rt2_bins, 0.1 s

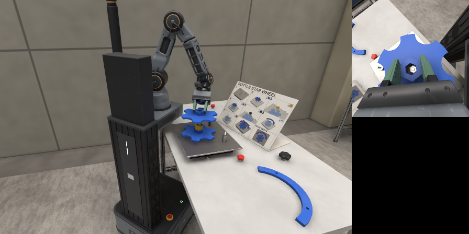R 36 -288 204, -72 -21 -66, -28 96 0, 44. Base. Camera -823 -687 607, 76 48 -42, 54 -84 0

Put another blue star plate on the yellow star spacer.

0 128 128 123 129 125 126 163 128 128 128
